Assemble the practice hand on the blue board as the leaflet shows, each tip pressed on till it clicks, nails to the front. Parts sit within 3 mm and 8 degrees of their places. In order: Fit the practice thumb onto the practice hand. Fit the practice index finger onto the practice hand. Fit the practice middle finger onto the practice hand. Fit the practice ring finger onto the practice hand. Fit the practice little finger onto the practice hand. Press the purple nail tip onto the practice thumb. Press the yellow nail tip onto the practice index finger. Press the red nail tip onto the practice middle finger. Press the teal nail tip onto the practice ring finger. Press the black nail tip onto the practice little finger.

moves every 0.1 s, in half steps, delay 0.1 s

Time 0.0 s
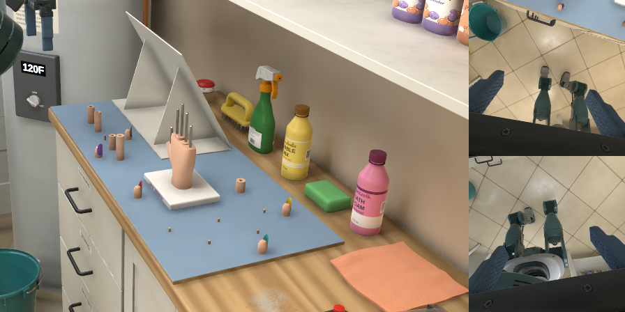C525 R400599510500600499551500414110e430556443 L402606612500600500551500414110e331563631

hold
B502498498
B506494493
B512489486
B518483479
B523477473
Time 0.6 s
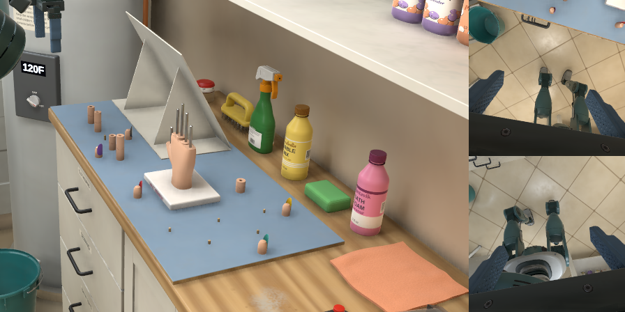C525 R404599507500600499548499412110e432556440 L410606609500600500549500413110e337563630

B528473468
B532469463
B534466459
B535464458
B537463456
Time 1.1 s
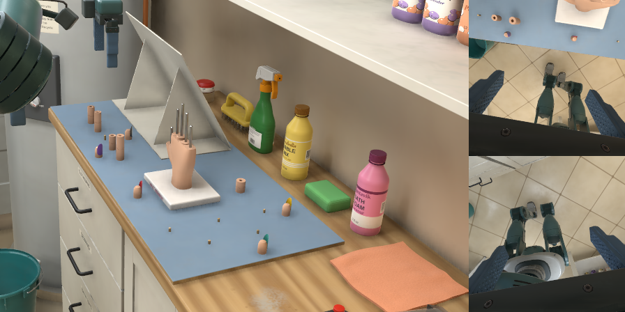C525 R426599490500600499536499407110e444556421 L445607590500600500536500407110e373563622

B537463456
B535465458
B533466461
B531469464
B528473467
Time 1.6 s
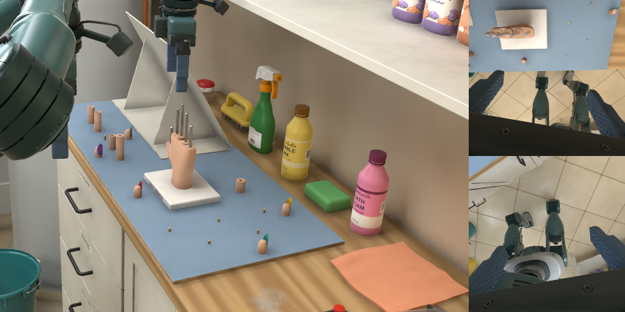C525 R448599467499600499521500402110e455556395 L483606562500600500521500402110e418563605

B523478472
B518483479
B512488485
B506493492
hold
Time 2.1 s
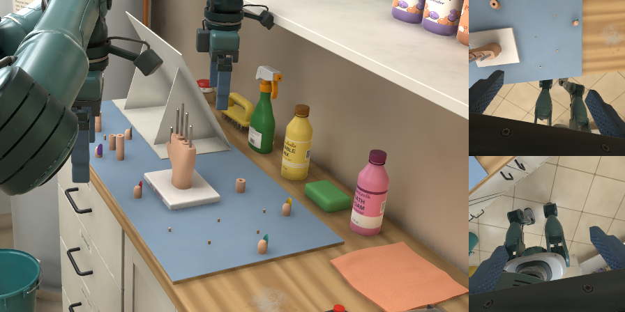C525 R458599453499600500512500401110e459556380 L501606545500600500512500401110e443563592

hold
hold
hold
hold
hold
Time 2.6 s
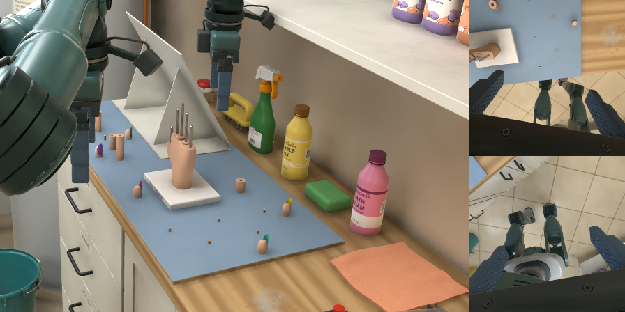C525 R458599453499600499512500401110e459556379 L501606545500600500512500401110e443563591

hold
L501506522506488499460
L503514547514476497460
L504524575523462492460
L506530593528452489460
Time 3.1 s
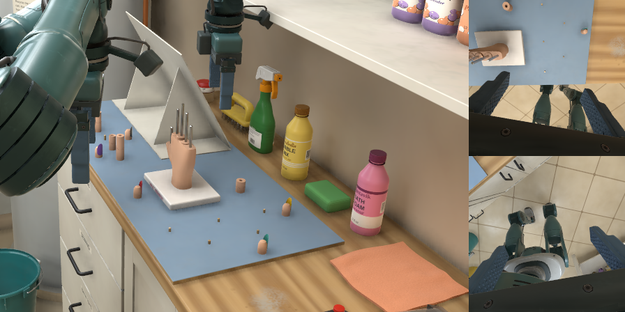C525 R458599453499600499512500401110e459556379 L502609552501600507525507403091e442564592

L507530597529448485460e479502517
L509530597533448482462e482500512
L513528587534450479500e493500506
L515526579536450477500
L516522568537454475500
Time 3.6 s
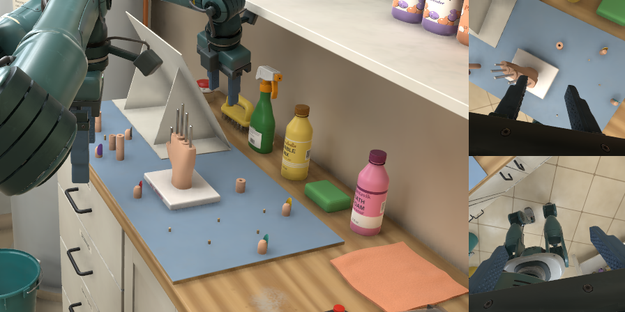C525 R458599453499600499512500401110e459556379 L504617577506592538569524432046e438565596

L519520561537456475500
L526516556538458470500
L531512552540460468500
L539506552537464464500
L550498554534466461500
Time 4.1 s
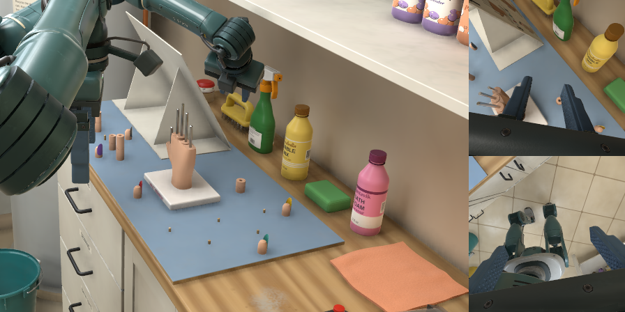C525 R458599453499600499512500401110e459556379 L511621593506571570595518474040e444566592

L563488555532466455500
L573480556530470452500
L582474558527474450500e546536462
L586470558525476451500e551544455
L573476546519482460500e545542456
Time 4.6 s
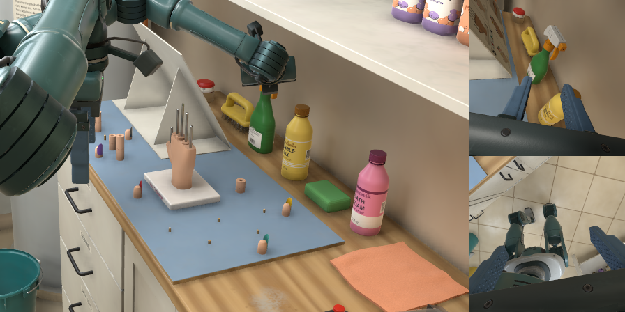C525 R458599453499600499512499401110e459556379 L530617609506545589597478504040e456572583

L553482533515488470500e529536466
L528490516508496482500e517522484
hold
hold
hold
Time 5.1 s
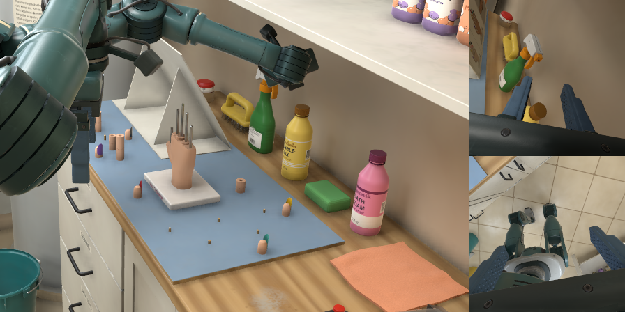C525 R458599453499600499512499401110e459556379 L540614615507535593591459509040e463579575

L479512499488498501500
L455528494471496501500
L435556487454496499500
L427586478442494498500
L437604470434492497500
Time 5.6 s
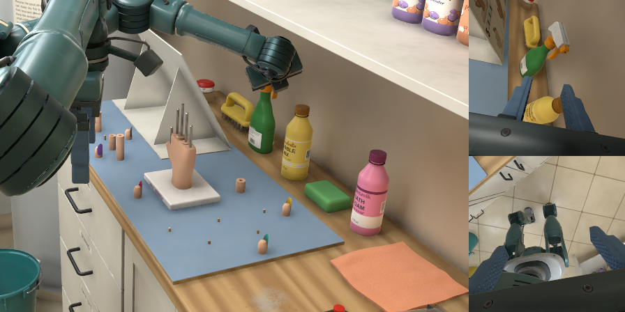C525 R458599453499600500512500401110e459556379 L529622613505557582590462521040e457577584

L454608462432492498500
L468606454432494498500
L478602450432496498500
L483602446431498504500
L485600446434500508500
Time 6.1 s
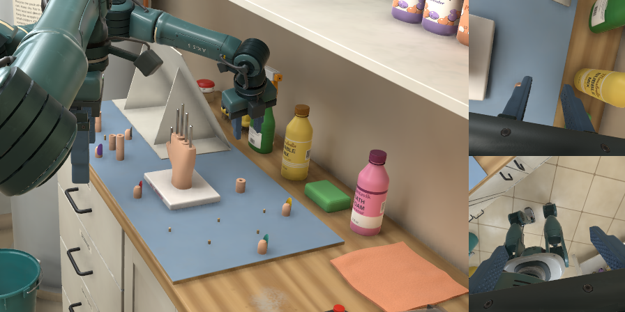C525 R458599453499600500512500401110e459556379 L519650601504595532588482544040e445587599

L490586457452502505500
L494564475470502503500
L497536488486500501500
hold
hold
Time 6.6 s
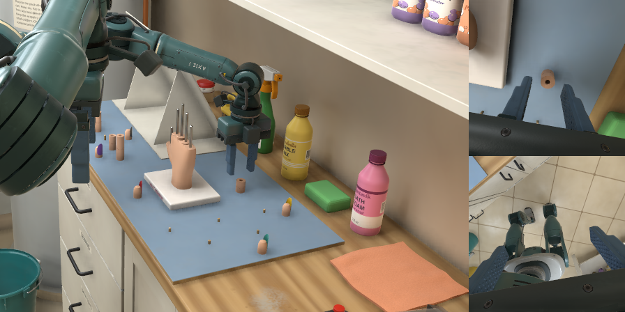C525 R458599453499600499512500401110e459556379 L517668593500600500589500546040e444597600

L500500500
L500504500500500500493
L502518500
L504532499
L504536499
L504530499500502500467
